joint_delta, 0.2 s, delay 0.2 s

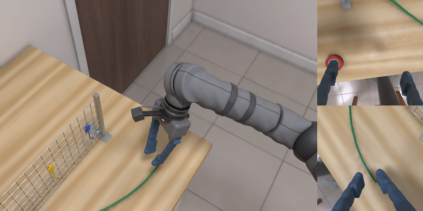R joints 56 36 -45 92 120 -123 7, 565 -170 84, -2 34 -94, 98 -17 -8, 25. L joints 88 54 -79 121 136 -122 109, 436 226 165, 0 0 -100, 0 -100 0, 124. Camera 251 113 891, 43 -40 -81, -64 -77 4

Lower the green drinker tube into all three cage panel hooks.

R448466554431523464202500
